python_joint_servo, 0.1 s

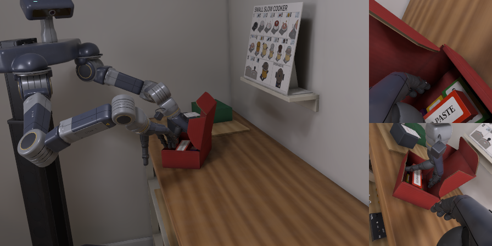R joints 55 64 -56 72 95 -88 -61, 537 -267 986, 6 17 -98, 34 93 18, 96, tips 15 -12 123, 21 105 124, 4 106 125, -13 107 122, -28 104 102. L joints 0 69 -71 66 33 -92 54, 569 -11 916, -15 21 -96, -99 -1 15, 96, tips 16 13 122, 21 -106 124, 4 -107 125, -13 -107 121, -27 -104 103. Torso joints 580. Base. Camera 933 -1383 1421, -25 93 -28, 97 24 -6
right.servo_j([0.956, 1.115, -0.977, 1.250, 1.660, -1.542, -1.065])
right.gripper.move(0.096)
right.move_thumb(0.015, -0.012, 0.123)
right.move_index(0.021, 0.105, 0.124)
right.move_middle(0.004, 0.106, 0.125)
right.move_ring(-0.013, 0.107, 0.122)
right.move_little(-0.028, 0.104, 0.102)
left.servo_j([-0.002, 1.212, -1.248, 1.160, 0.584, -1.613, 0.949])
left.gripper.move(0.096)
left.move_thumb(0.016, 0.013, 0.122)
left.move_index(0.021, -0.106, 0.124)
left.move_middle(0.004, -0.107, 0.125)
left.move_ring(-0.013, -0.107, 0.121)
left.move_little(-0.027, -0.104, 0.103)
torso.move(0.580)
base.move(0.000, 0.000, 0.000)

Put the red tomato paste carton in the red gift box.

right.servo_j([0.957, 1.114, -0.977, 1.252, 1.660, -1.542, -1.064])
right.move_thumb(0.015, -0.011, 0.123)
right.move_index(0.021, 0.106, 0.124)
right.move_middle(0.004, 0.107, 0.125)
left.servo_j([0.022, 1.240, -1.216, 1.227, 0.596, -1.662, 0.942])
left.move_thumb(0.015, 0.018, 0.120)
left.move_index(0.021, -0.105, 0.124)
left.move_middle(0.004, -0.110, 0.125)
left.move_little(-0.028, -0.105, 0.102)
